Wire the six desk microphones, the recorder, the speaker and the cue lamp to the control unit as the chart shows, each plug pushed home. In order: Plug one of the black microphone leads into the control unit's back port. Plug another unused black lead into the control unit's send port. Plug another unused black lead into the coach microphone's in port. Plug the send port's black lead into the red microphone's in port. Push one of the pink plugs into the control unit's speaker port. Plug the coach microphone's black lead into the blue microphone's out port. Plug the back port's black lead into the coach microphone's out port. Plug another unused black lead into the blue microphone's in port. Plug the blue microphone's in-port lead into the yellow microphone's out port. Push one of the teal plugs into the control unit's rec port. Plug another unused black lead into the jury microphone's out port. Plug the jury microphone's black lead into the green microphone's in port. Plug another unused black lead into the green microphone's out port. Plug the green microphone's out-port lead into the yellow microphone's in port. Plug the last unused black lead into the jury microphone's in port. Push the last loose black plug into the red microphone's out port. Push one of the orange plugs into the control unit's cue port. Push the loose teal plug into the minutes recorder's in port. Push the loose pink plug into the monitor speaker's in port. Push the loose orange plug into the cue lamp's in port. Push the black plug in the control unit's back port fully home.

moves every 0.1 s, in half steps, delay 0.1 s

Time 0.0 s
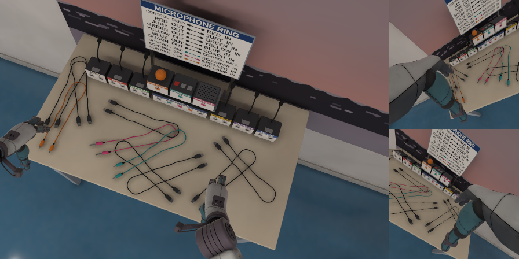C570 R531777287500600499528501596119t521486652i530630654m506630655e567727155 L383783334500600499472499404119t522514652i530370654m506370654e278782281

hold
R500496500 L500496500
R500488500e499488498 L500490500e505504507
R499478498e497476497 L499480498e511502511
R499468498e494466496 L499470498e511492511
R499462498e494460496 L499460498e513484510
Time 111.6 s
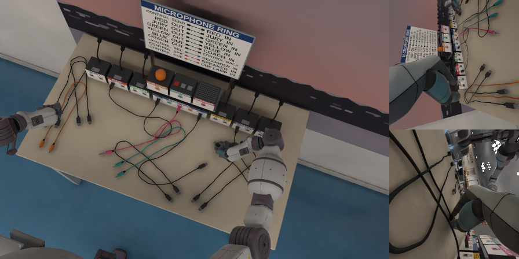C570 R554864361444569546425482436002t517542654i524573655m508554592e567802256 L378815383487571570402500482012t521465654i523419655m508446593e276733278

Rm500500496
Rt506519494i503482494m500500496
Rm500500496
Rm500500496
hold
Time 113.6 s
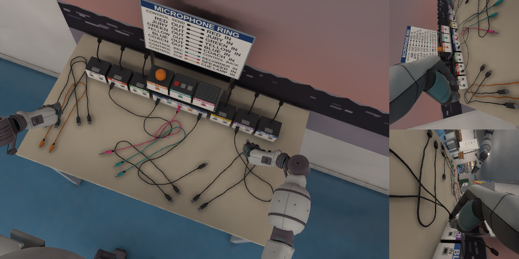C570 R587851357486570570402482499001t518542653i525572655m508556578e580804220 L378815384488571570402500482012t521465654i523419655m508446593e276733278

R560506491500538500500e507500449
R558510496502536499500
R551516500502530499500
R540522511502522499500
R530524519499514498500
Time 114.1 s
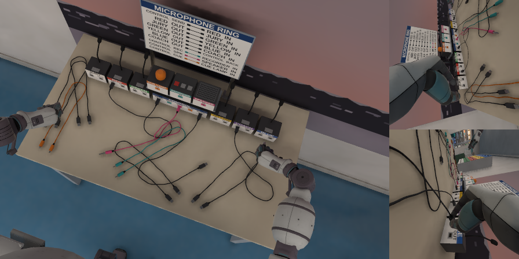C570 R603853356508570571406482528001t518542653i525572655m508556578e580805213 L378815383487571570402500482012t521465654i523419655m508446593e276733278

R520522518500508500500
R513514512
R506508504t504516495i502485494
Rt503510498i501490497
R500500500499502498500t503509498i501492498
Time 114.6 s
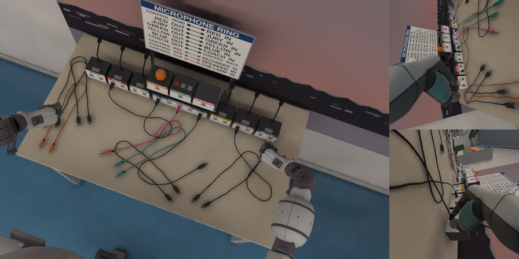C570 R607857359511570571407481533001t518542653i524572655m508556578e579806216 L378815384487571570402500482012t521465654i523419655m508446593e276733278

hold
Ri501491497
hold
hold
R500502504499502498500
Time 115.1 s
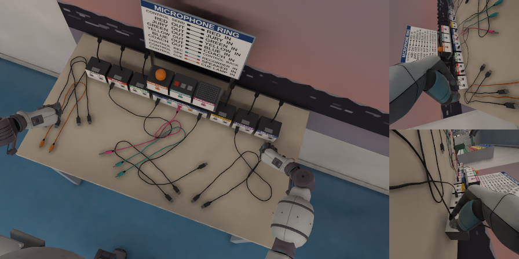C570 R607857359512570571408482534002t519542653i524573655m508556578e579806216 L378815384487571570402500482012t521465654i523419655m508446593e276733278

R500502511500504496500
R502502516
R504502518
R506502517
R506502515
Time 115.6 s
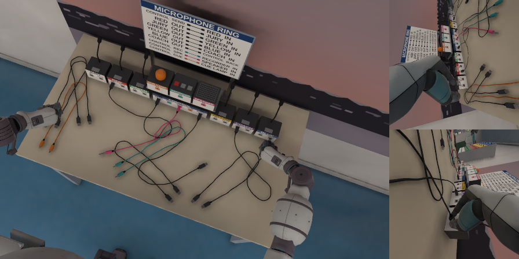C570 R608857362515569571408484535002t519542653i524573655m508556578e578806219 L378815383487571570402500482012t521465654i523419655m508446593e276733278

hold
R505500507t501511497i502489497
R504502505t500513496i502487496
Rt501514495i503485495
Rt502516495i503484494
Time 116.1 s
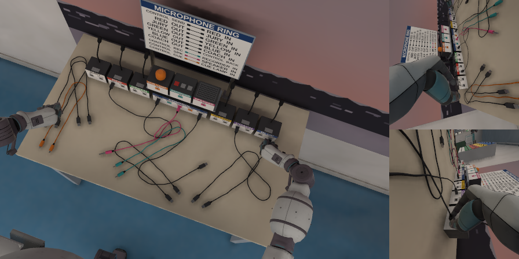C570 R608857364515569570408484535002t519542653i524573655m508556578e578806221 L378815383487571570402500482012t521465654i523419655m508446593e276733278

Rt502521493i503479492m500500501
R502500506t504531488i504470486
R503502509t505534487i505468485
R505502513i505468485
R504502518t505533486m500500499
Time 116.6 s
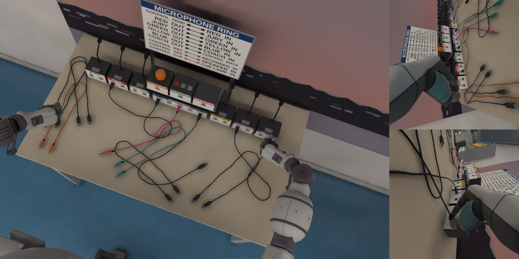C570 R609857364515570570408484535000t518543653i526571655m508556579e578806222 L378815383487571570402500482012t521465654i523419655m508446593e276733278

R506502521
R506504521
R507504519t507533487
hold
hold
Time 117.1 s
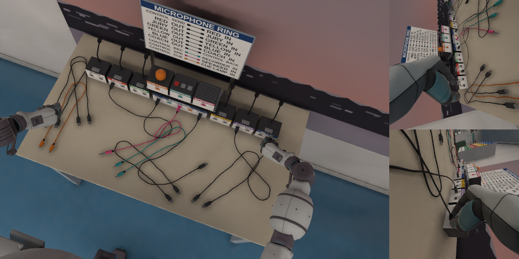C570 R609857366515570570408484535000t519543653i525572655m508556578e578806224 L378815383488571570402500482012t521465654i523419655m508446593e276733278

R502502506t506531488i505470486
R499502498t505527490i504473489
R499502498t505525491i504476490
Rt506523492i504477491
Rt505520494i503480493
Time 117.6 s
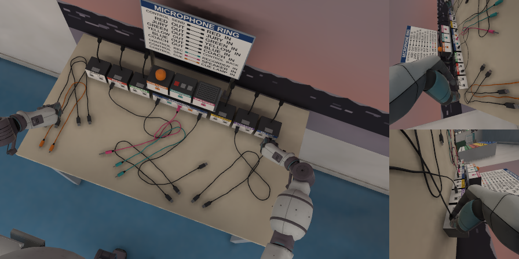C570 R609857365515569570408484535001t518543653i524572655m508556578e578806222 L378815384487571570402500482012t521465654i523419655m508446593e276733278

Rt505517495i503483494
Rt504511497i502489496
Rt501504499i500496499
R501500502t500500499i499500500
Rt500499500i500501500
hold
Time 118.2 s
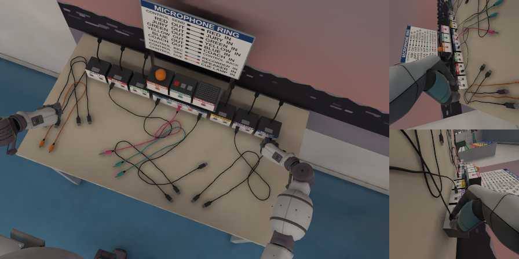C570 R609857365515569570408484535004t518540653i524574655m508556578e578806223 L378816383487571570402500482012t521465654i523419655m508446593e276733278

Ri500501500
Rt500498500i499502500
Rt502494500i499507499m500498503
Rt503494500m500499505
Rt503497500i500504500m500498506
Rm500500508
R500498500t501501500m500500505
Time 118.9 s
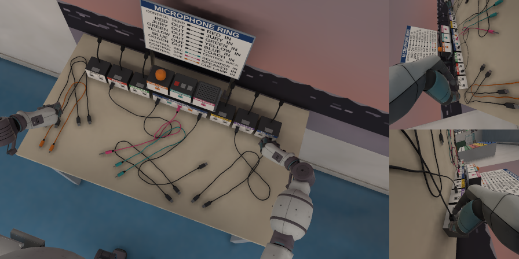C570 R609857365515569570408484535012t521535653i523581655m508553584e578806223 L378816383487571570402500482012t521465654i523419655m508446593e276733278

R499494498m500500503
R495484493m500500503e511492483
R490476484e514490469
R479468472500504500500m500500503
R460468461500508500500m500501502
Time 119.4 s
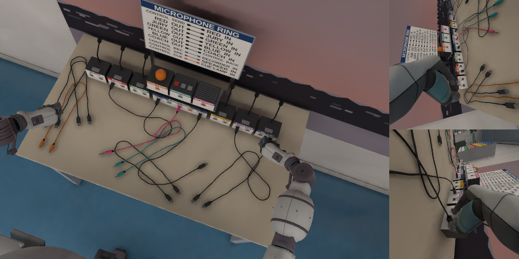C570 R608854363515569570408484536011t521536653i524581655m509554591e580805216 L378816384487571570402500482012t521465654i523419655m508446593e276733278

R434478458500516500500m500501502
R411488460501522502500
R395496464501526502500
R390498468503526501500
R393500471503524501500
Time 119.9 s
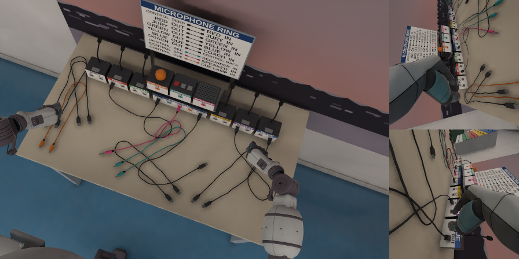C570 R588850353528570566416485552012t521536653i524581655m509554593e582803194 L378815383488571570402500482012t521465654i523419655m508446593e276733278

R403500474503522503500
R408500476503522503500e437564463
R403502474501524502500e395600468
R398502471500526500500e377604473
R393500469500528500500e380590476
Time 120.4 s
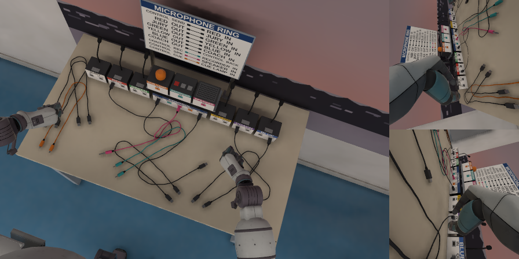C570 R563850346540570559429482569012t521536653i524581655m509554593e564820185 L378815383487571570402500482012t521465654i523419655m508446593e276733278

R388504469500530500500e382580481
R393508471500530500500e363582486
R406512475500528500500
R427526480500522500500
R448536487499514498500
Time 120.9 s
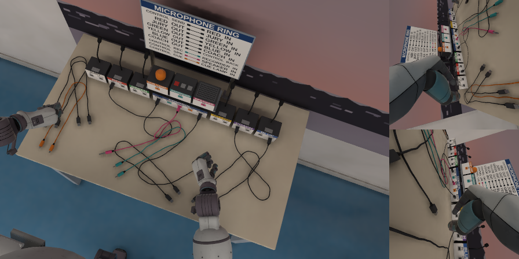C570 R537851338553570548448481584012t521536653i524581655m509554593e530839180 L378815383487571570402500482012t521465654i523419655m508446593e276733278

R469538492499508498500
R483530495499506498500
R493520498
hold
hold
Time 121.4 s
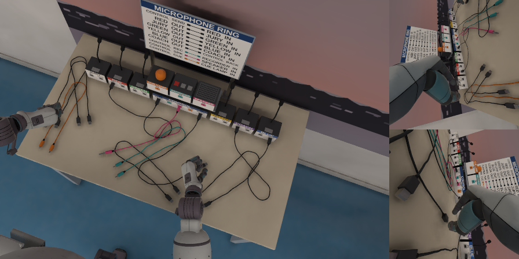C570 R531858336557569545454482587012t521536653i524581655m509554593e519842179 L378815383487571570402500482012t521465654i523419655m508446593e276733278

hold
hold
R500502500
R499504503501500502500
R497506503
R497508503
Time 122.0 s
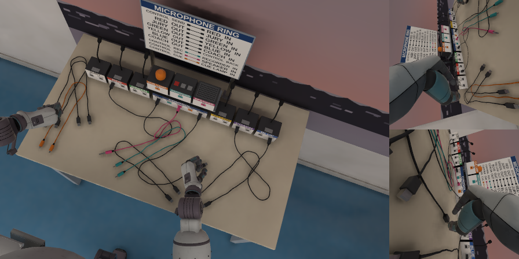C570 R531859337556570545454481587012t521536653i524581655m509554593e519842179 L378815383487571570402500482012t521465654i523419655m508446593e276733278

R497510503500502500500
R498512501
R500512500
R500512500
R500510500
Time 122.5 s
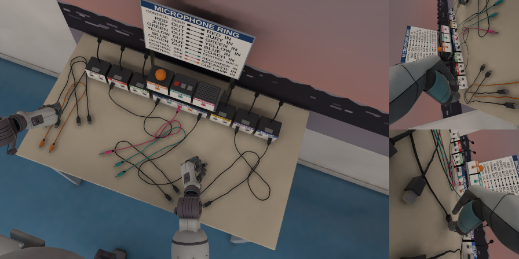C570 R530862337556570545454481587012t521536653i524581655m509554593e517842179 L378815383487571570402500482012t521465654i523419655m508446593e276733278

R500508500
R500506500
R500506500
R500506500
R500500500
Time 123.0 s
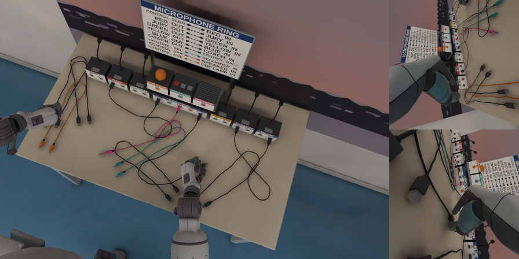C570 R530863337556569545454481587011t520536653i524581655m509554593e516842179 L378815383487571570402500482012t521465654i523419655m508446593e276733278

hold
Rt502499501
hold
Rt502499501
hold
R501502502
R501508502t502499500
R500514500
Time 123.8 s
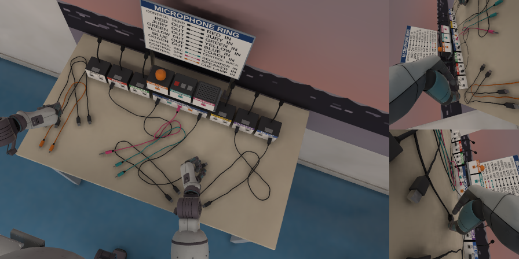C570 R530863337556569545454481587011t521536654i524581655m509554593e516842179 L378815383487571570402500482012t521465654i523419655m508446593e276733278

Rt503499500
hold
Rt506498501
Rt507497501
Rt505500501i500498500
Rt504504501i500495500
Rt503504500i500495500
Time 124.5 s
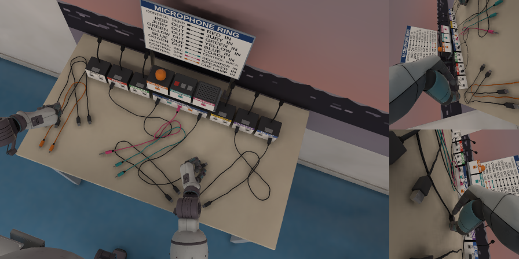C570 R530863337557569544454482587010t518537653i524580655m509554593e516843179 L377816383487571570402500482012t521465654i523419655m508446593e276733278

R503508503t503506500i500494500
Rt504506500i501494500
Ri501494500
Rt505504499i501495498
Rt505510497i502489496m500500497
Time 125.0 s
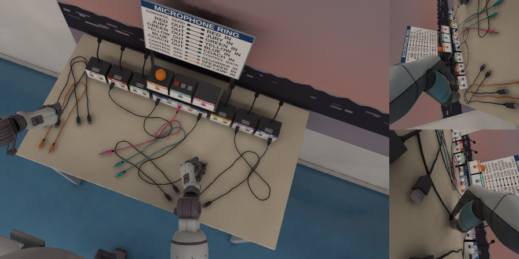C570 R530864337557569544454481587002t517541654i524573656m509554593e516843179 L378815383487571570402500482012t521465654i523419655m508446593e276733278

Rt506517495i503484494m500499496
Rt506518494i503484494m500500496
Rt506518494i502483494m500500496
Rm500500496
Rm500500496
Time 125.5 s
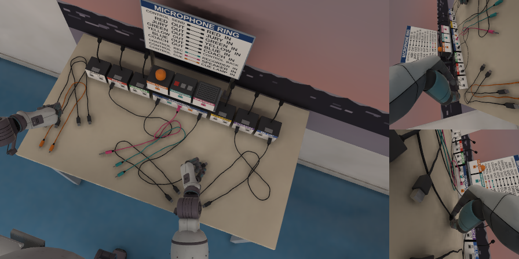C570 R530864337557569545454481587000t517542652i524572655m509554587e516842179 L378815383487571570402500482012t521465654i523419655m508446593e276733278

Rm500500496
hold
Rm500500496
R500498500
R503488501498498501500
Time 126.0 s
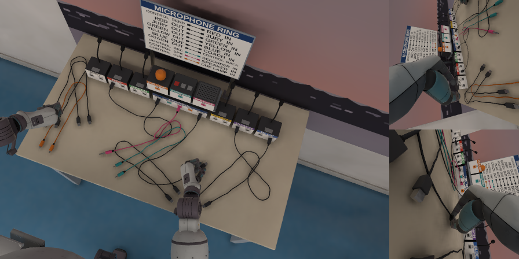C570 R530864337557569545454481587000t517543652i524572655m509554581e516842179 L378815383487571570402500482012t521465654i523419655m508446593e276733278

R508472505500494500500t505515496i502486495m500501498
R519458510500490500500t504513497i502487496
R537452518500484500500t504508498i501493498
R553452529501478502500t504509498i501492498
R570462540501472502500t503511497i502490497
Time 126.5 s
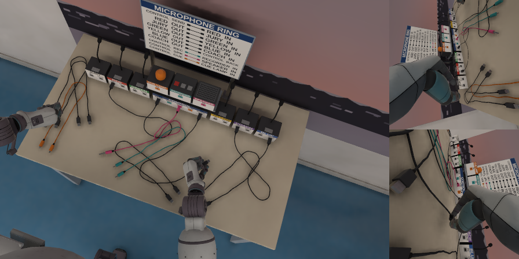C570 R535855340553569549447482583002t519542653i524573655m509555579e537836183 L377815383487571570402500482012t521465654i523419655m508446593e276733278

R580476545498466501500t502513496i502487496e675406536
R584490544498464501500t502515496i502486495e656400536
R582498542501466502500t503517495i503483494e646388538
R571502536501470502500t503518495i503482494e632384539
R560502529501476502500
